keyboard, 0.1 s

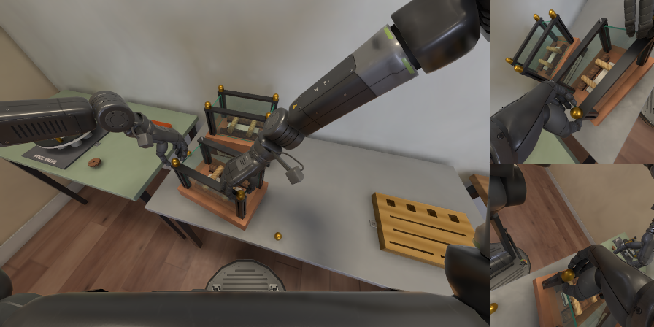R -12 435 237, 0 100 0, -96 0 -29, 31, tips 15 24 125, 21 70 125, 4 69 125, -12 70 122, -28 72 109. L -233 433 358, -13 98 -12, -70 -18 -70, 31, tips 15 -24 124, 21 -70 126, 4 -70 126, -12 -70 122, -28 -72 109. Base. Head 0 51. Camera 655, 0 79 62, 100 0 0

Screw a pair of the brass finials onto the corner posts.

R> r1 s1 q9 L> s1 q9
